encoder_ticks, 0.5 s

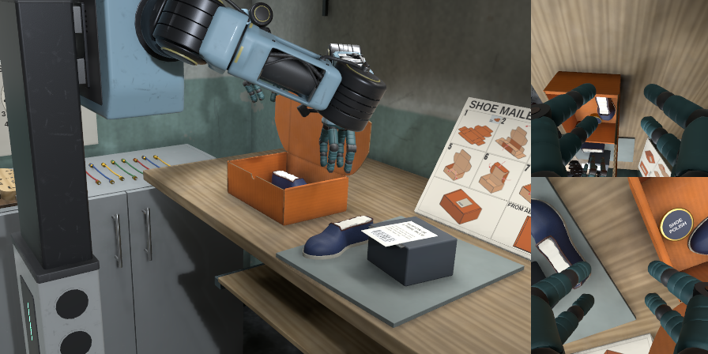R joints 62 28 -69 91 68 -104 -6, 469 -121 1014, -10 -8 -99, 45 88 -12, 52, tips 18 -34 131, 19 34 131, -19 34 131, -19 -34 131. L joints 67 42 -51 62 83 -101 -164, 568 298 1088, -6 -31 -95, 100 -1 -6, 44, tips 19 30 131, 19 -30 131, -19 -30 131, -19 30 131. Torso joints 830. Base. Camera -339 -1060 1376, 53 79 -31, 83 -55 1
2758,2370,1262,3083,2822,867,1984,52,18,-34,131,19,34,131,-19,34,131,-19,-34,131,2814,2525,1465,2756,2990,904,178,44,19,30,131,19,-30,131,-19,-30,131,-19,30,131,830,0,0,2048

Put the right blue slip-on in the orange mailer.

2805,2462,1128,3049,2873,881,1638,52,18,-34,131,19,35,131,-19,35,131,-19,-34,131,2814,2525,1465,2756,2990,904,178,44,19,30,131,19,-30,131,-19,-30,131,-19,31,131,830,0,0,2048
